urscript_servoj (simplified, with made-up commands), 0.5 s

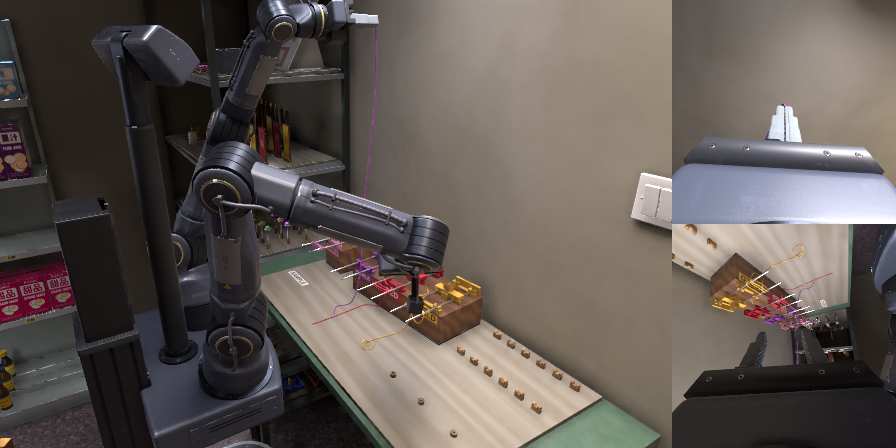R joints 27 -4 -10 101 35 83 -109, 369 -318 1081, 37 70 -62, -89 46 -1, 50. L joints -48 36 54 30 -114 77 -125, 482 -45 1548, 100 -6 -1, -5 -95 31, 0. Torso joints 451. Base. Camera -165 -977 1522, 47 80 -37, 86 -51 -2
right: servoj([0.4780, -0.0621, -0.1822, 1.7615, 0.6047, 1.4447, -1.9104])
right: rq_move(140)
left: servoj([-0.8327, 0.6308, 0.9430, 0.5253, -1.9827, 1.3392, -2.1847])
left: rq_move(255)
set_torso([0.451])
set_base([0.000, 0.000, 0.0000])

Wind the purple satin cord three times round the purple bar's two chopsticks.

right: servoj([0.4777, -0.0625, -0.1818, 1.7595, 0.6045, 1.4469, -1.9085])
left: servoj([-0.8613, 0.6525, 0.9266, 0.4603, -2.0069, 1.2866, -2.2157])
set_base([0.000, 0.000, 0.0001])
